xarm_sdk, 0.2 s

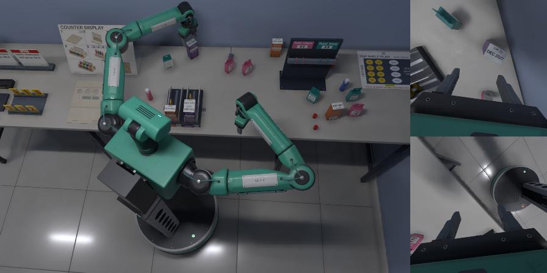R 426 -246 243, -1 0 -100, -100 1 1, 76. L 730 286 212, -1 0 -100, 100 -6 -1, 76. Base. Camera -192 -545 1658, 30 27 -91, 56 -83 -6
right.set_servo_cartesian([426.5, -246.3, 243.2, 179.6, -0.3, -90.4])
right.set_gripper_position(590)
left.set_servo_cartesian([729.6, 286.3, 211.8, -179.3, 0.0, 86.4])
left.set_gripper_position(590)
base.move(0.0, 0.0, 0.0)

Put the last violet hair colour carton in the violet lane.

right.set_servo_cartesian([426.5, -246.3, 243.2, 179.6, -0.2, -90.4])
left.set_servo_cartesian([765.6, 309.0, 192.7, -179.7, -0.3, 72.9])
base.move(-0.1, -0.1, 0.0)
